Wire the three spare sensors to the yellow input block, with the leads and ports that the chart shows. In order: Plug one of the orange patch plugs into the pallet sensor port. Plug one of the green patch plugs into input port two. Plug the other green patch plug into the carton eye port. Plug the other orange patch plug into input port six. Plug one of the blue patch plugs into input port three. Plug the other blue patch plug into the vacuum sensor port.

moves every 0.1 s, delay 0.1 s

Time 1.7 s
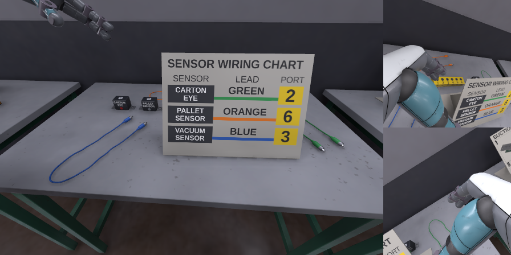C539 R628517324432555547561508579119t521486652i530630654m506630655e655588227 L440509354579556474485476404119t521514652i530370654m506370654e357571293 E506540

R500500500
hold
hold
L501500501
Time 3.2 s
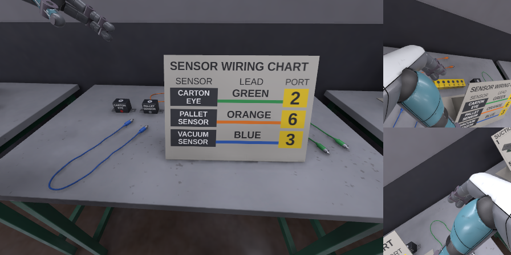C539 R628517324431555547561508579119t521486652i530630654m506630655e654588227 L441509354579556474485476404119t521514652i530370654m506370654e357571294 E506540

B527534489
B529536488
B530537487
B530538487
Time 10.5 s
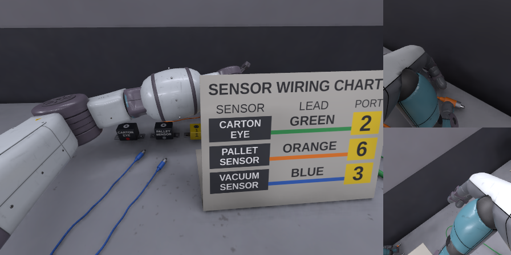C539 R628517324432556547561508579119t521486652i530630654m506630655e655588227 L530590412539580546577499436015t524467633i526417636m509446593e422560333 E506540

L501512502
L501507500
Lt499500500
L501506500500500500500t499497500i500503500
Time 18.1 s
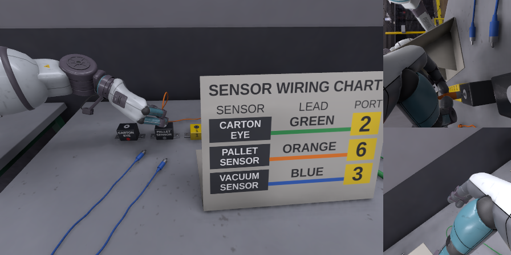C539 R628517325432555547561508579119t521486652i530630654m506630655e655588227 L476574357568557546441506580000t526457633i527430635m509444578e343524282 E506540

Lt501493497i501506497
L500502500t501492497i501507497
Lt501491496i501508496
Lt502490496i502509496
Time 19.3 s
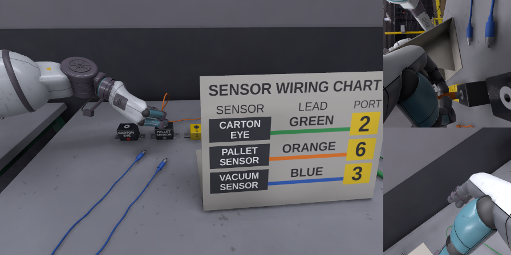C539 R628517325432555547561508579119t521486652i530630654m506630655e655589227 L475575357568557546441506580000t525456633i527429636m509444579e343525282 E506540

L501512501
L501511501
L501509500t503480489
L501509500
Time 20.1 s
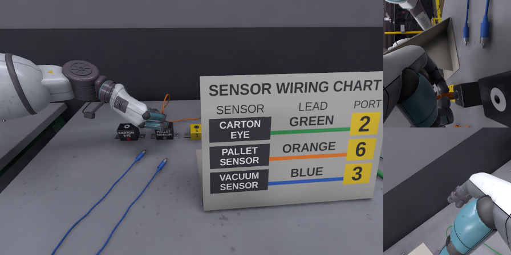C539 R628517325432555547561508579119t521486652i530630654m506630655e655589227 L475577357568557546441506580000t522456632i527429636m509444578e343526282 E506540

L501504500
L500501500
L500500500
L500498500
hold
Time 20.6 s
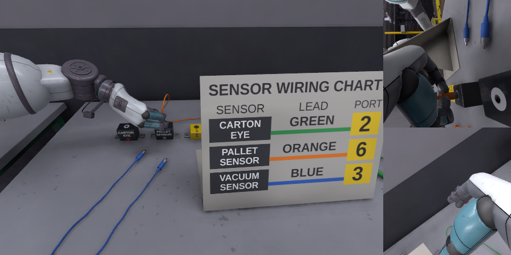C539 R628517325432555547561508579119t521486652i530630654m506630655e655588227 L475577357568557546441506580000t522456633i527429637m509444578e343525282 E506540

Lt504484492i504517489
hold
Lt504482490i504518488
Lt504480489i505520487
Ri499500500m500492500
Ri496500500m500468494
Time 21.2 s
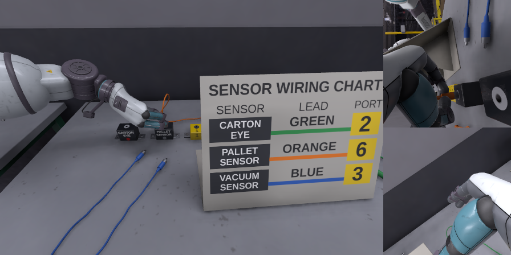C539 R628517325432555547561508579119t521486652i530630654m506630655e655588227 L475577357568557546441506580000t523456633i527429636m509444578e343525282 E506540

Ri493500499m501438471
Ri493500499m502436445
hold
hold
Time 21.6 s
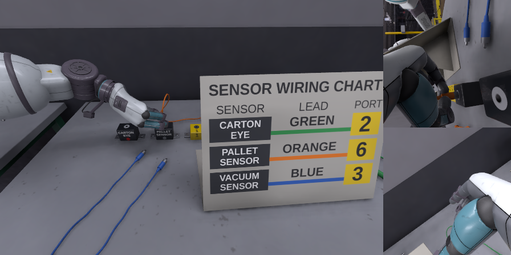C539 R628517325432555547561508579092t521486652i524629653m507569627e655588227 L475577357568557546441506580000t523456633i527429636m509444578e343525282 E506540

Rm501497491
Rm501499493
hold
hold
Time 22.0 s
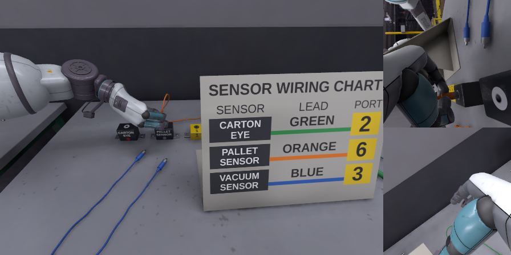C539 R628517325432555547561508579086t521486652i522629653m509555595e655588227 L475577357568557546441506580000t523456633i527429636m509444578e343526282 E506540

R505501501499504505500t500501500i500493502 L500500500
R509502502499508511500t500504501i500489502 Lt502485492i503516490
R511502503498512518500t500507501i500486501 L500501500t501495498i501506497
R510501503497516523500t500510501i500488500 L500500500t499501500i499500500
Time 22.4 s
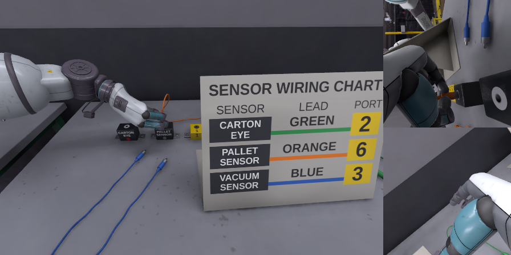C539 R630518325430551551564513575081t522488652i522623654m509555593e654590227 L475576357568557546441506580000t523456633i528429637m509444578e343526282 E506540

R508500503496519526500t500511501i500489500e493512506 L497495499t499501500i495499500
R507500503495520527500t500511500i500490500e494510507 L496486498t501502500i499499500e498492495
R508500503495520527500t500511500i500489494e501501495 L494478496500501501500i499498500
R509501503494521526500t500511500i501489489e507493485 L495473496499502502500t501504500i499496499m500500502
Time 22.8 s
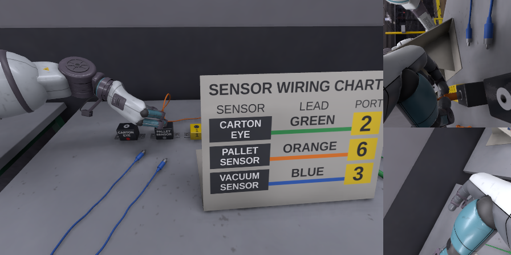C539 R634516327431529566571541557061t522500653i522608654m509555593e651595229 L474574356568557546441506580000t522457633i527428637m509444578e343524281 E506540

R510502504493521525500t500509498i502490484 L499472499497504504500t501506500i499493499m500501507
R511503505493522525500t500510491i502491486 L503474504496506506500t501509500i499491499
R511505507493523525500t502511485i502491492e510486486 L504486506496507506500i499492499m500500507
R511506507493523525500t502510482i502491497e512481485 L504496504497506504500t500504500m500500507
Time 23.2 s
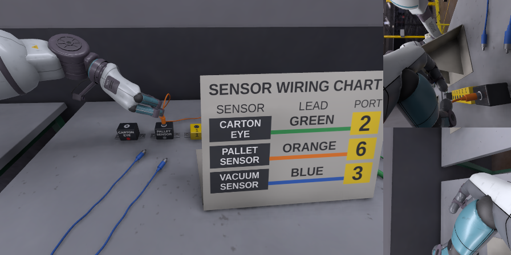C539 R638516329446512583564570531040t522514651i524593638m509555593e653593226 L473563356567561541445505583009t524463633i526422636m509446584e344518282 E506540

R509505504493523524500t502509487i501494499e511481491 Lt500501500m500500507
R508505504493524524500t500509494i500495500e513476489 L500500499
R507506504494525523500t500510498i500498500e513472489 L499501500500501500500
R507507503494525522500t500501502i501496499m500500498e515467485 Lm500500501
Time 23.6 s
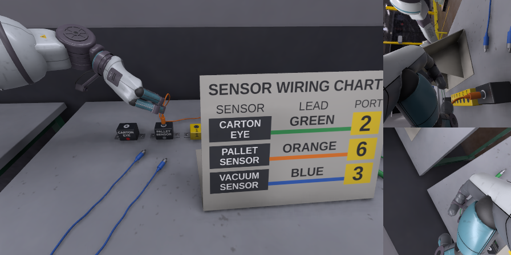C539 R644519332478507597537593502021t524528634i525584635m509555593e659582219 L474562356567565536449506586015t524467633i526417635m509446592e347516286 E506540

R506508502494524521500t500495500i500499500m500500499e514465486
R506508501494522520500t500496500e511469492
R508508501496516515500t500502499m500500501e505483499
R510509503498510509500t500505499i500501500
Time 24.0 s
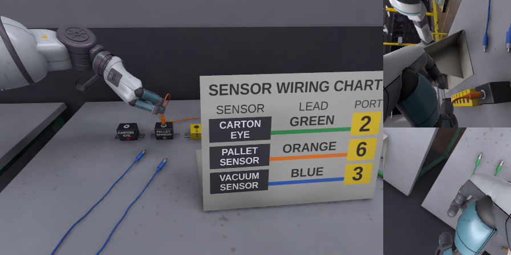C539 R647522333505511599511599489022t524526634i526582635m509555592e663572216 L474562357568565535450506586015t524467633i526417635m509446593e347516286 E506540

R508506503499505504500t500505500
Rt500504499i500497499m500500499
Rt501509497i502491496m500500496
Rt500502500i500501500m500499500
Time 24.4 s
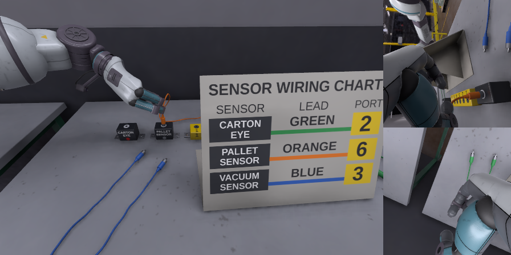C539 R651524334514514598501599486016t524532633i526582635m509555593e663571216 L474562356568565535450506586015t524467633i526417635m509446593e347516286 E506540

R500500500m500500501
L500500500
R500499500 L500498500
R500495500t500499500e503488493 L500494499e498505500
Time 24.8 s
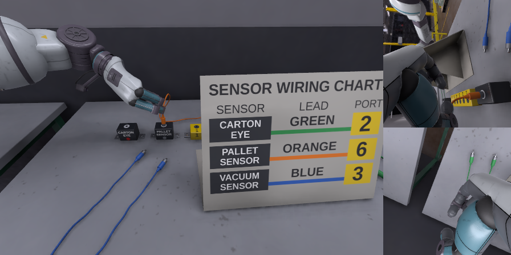C539 R651524334513514598501599486014t524534633i526583635m509554592e663571216 L474562356568565535450506586015t524467633i526417635m509446593e347516286 E506540

R500489499e504478488 L500489499e498507500
R500483498e504472486 L500485500e498503500
R499480498e503469488 L500480500e499498499
R500476500e504465488 L500476500e499495499
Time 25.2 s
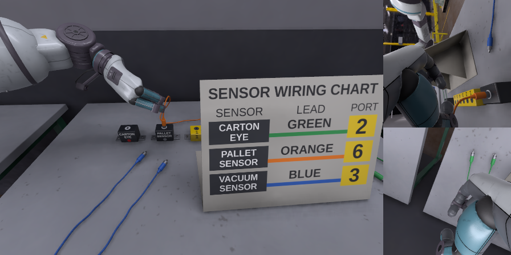C539 R651524335514514598501599486015t524534633i526583635m509555593e664567213 L474561357568565535450506586015t524467633i526417635m509446593e347521287 E506540

R500472500e504460488 L500472500501500500500e500493499
R500473500e503463489 L500473500e500490499
R500474499e502467491 L500475500e501487499
R500477500e501471493 L500477500e501486499
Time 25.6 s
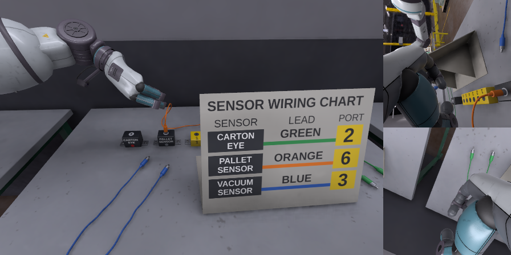C539 R651522337514513598502599486015t524534633i526583635m509555593e667558210 L475560360567565536450505586015t524467633i526417635m509446593e347527289 E506540

R500476500e501469493 L500475501e501485500
R500476500e501469493 L500475500e501485499
R500475500501500500500e501470493 L500475500e501484499
R500476500e501470493 L500476499e501485500
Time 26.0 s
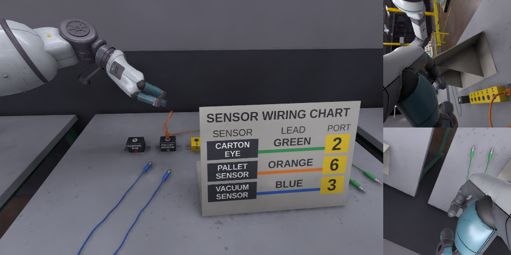C539 R651522339514514598501599486015t524534633i526583635m509555593e667557210 L475559362567565536450505586015t524467633i526417635m509446593e348531291 E506540

R500480500e501474494 L500480500e501486500
R501482499e500478496 L501483500e501487499
R500480500e500476495 L501481500e501486499
R500474500e501468494 L501474500e502483499
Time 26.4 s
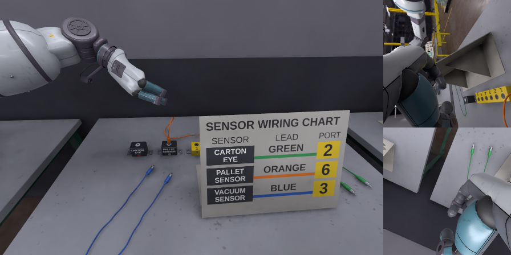C539 R651522341514513598501599487015t524534633i526583635m509555593e668555210 L475560364567565536450505586015t524467633i526417635m509446593e349534293 E506540

R500476499e501468493 L500475500e502483499
R500479499e500473494 L499479500e502484499
R500478500e500472494 L499479500e502483498
R500475500e500465492 L500475500501500500500e502481498
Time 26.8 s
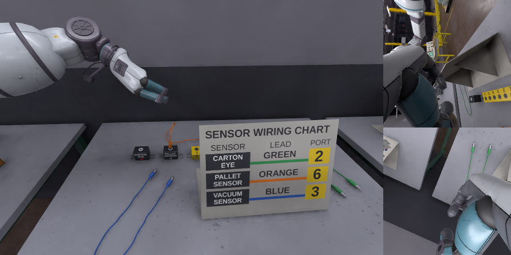C539 R652522344514513598501599487015t524534633i526583635m509555593e668552210 L475560367567565536450505586015t524467633i526417635m509446593e350537295 E506540

R500475499e500464490 L500475500e502481498
R500478499e500467491 L500477500e503483498
R500479499e500468491 L500479500e503483498
R500480500e500471493 L501481500e504485498
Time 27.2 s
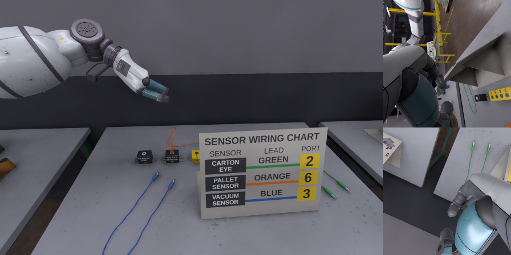C539 R652523348514513598501599487015t524534633i526583635m509555593e669549211 L476561371567564536450504586015t524467633i526417635m509446593e351541299 E506540

R500484501e499475495 L501485500499500500500e504487497
R501488501e499477494 L500487501e505487496
R501494502499500500500e499483496 Le504493497
R500501502e499491500 L500500500499500500500
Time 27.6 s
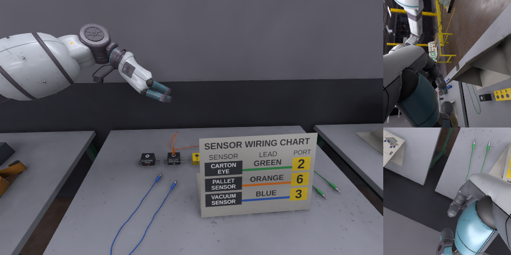C539 R653527354514512598502599487015t524534633i526583635m509555593e669549214 L476565377568565536450505586015t524467633i526417635m509446593e354546303 E506540

Re500499501 L500505500e502507501
Le501505501
R500499499
hold
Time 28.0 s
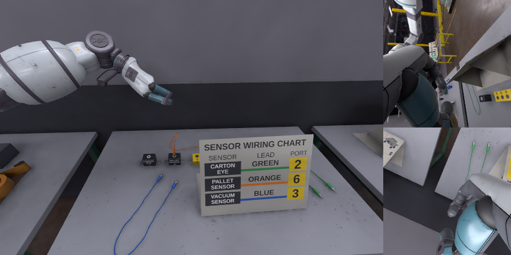C539 R653531356514514598501599486015t524534633i526583635m509555593e669550215 L477569378568565535450506586015t524467633i526417635m509446593e355550305 E506540

hold
B499499503
B498497511
B496494523
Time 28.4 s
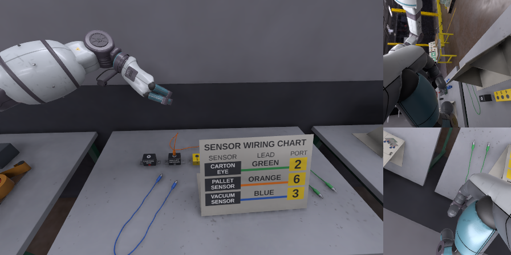C539 R653530356514514598501599486015t524534633i526583635m509555593e669550215 L477568378568565535450506586015t524467633i526417635m509446593e355550305 E506540

B493492534
B491489545
B489487554
B488484562
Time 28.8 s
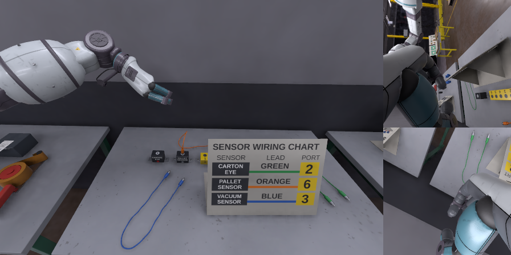C539 R653530356514514598501599486015t524534633i526583635m509555593e669550215 L477568378568565535450506586015t524467633i526417635m509446593e355550304 E506540

B487483569
B486481575
B485480580
R500499500 B485479583
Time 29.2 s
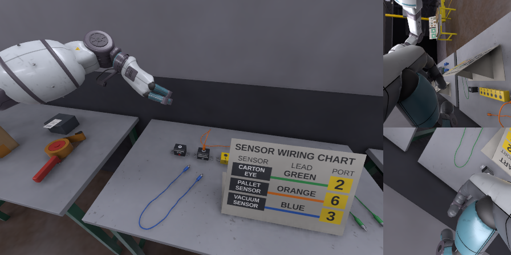C539 R653530356514514598501599486015t524534633i526583635m509555593e670550219 L477568378568565535450506586015t524467633i526417635m509446593e353550299 E506540

B485478584
B485478584
B485479583
B485480580
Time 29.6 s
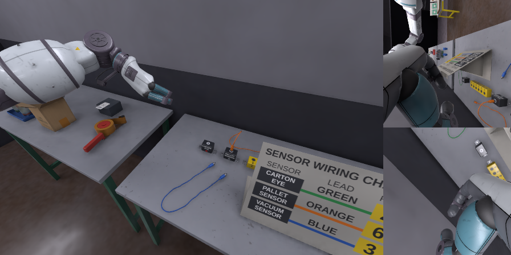C539 R653530356514514598501599486015t524534633i526583635m509555593e669550216 L477568378568565535450506586015t524467633i526417635m509446593e355550305 E506540

B486481575
B487482569
B488484562
B489487554
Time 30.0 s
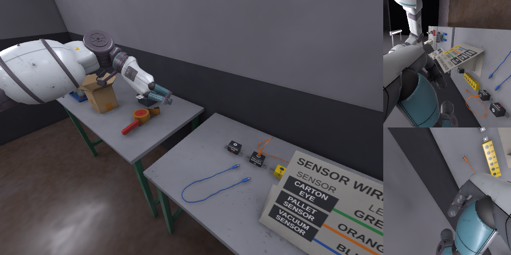C539 R653530356514514598502599486015t524534633i526583635m509555593e670550219 L477568378568565535450506586015t524467633i526417635m509446593e354550301 E506540

B491489545
B494492535
L500500501 B496494524
B498497512
